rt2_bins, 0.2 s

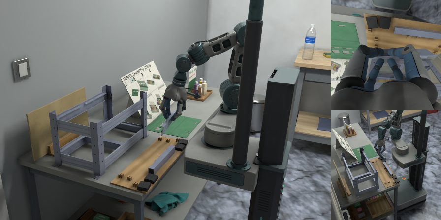R 314 -58 174, 19 4 -98, 60 78 15, 21, tips 0 -20 157, 21 0 157, 0 20 157, -20 0 157. Base. Camera -263 1274 791, 38 -84 -38, -91 -42 1

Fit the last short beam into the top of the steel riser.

0 134 124 171 117 111 174 245 128 128 128 128 128 128 128 128 128 128 128 128 128 128 128
